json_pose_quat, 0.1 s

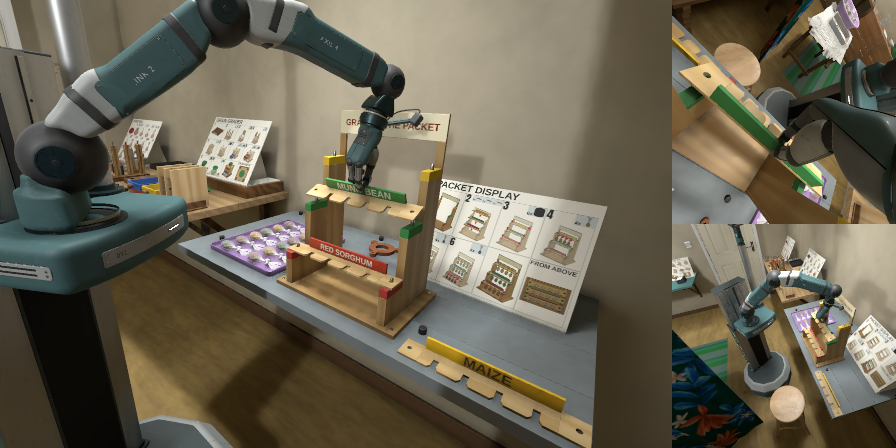R 513 317 278, 4 35 -94, -52 -79 -32, 0, tips 16 39 124, 17 55 125, 7 45 63. Base. Camera 559 -451 446, -13 94 -33, 99 15 4
{"arm": {"position": [0.513, 0.317, 0.278], "rotation": [0.176, -0.946, 0.270, 0.030], "gripper": 0.000, "thumb": [0.016, 0.039, 0.124], "index": [0.017, 0.055, 0.125], "middle": [0.007, 0.045, 0.063]}, "base": [0.000, 0.000, 0.000]}

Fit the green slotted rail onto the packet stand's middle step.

{"arm": {"position": [0.513, 0.317, 0.271], "rotation": [0.184, -0.947, 0.261, 0.029], "thumb": [0.017, 0.049, 0.121], "index": [0.018, 0.046, 0.122]}}
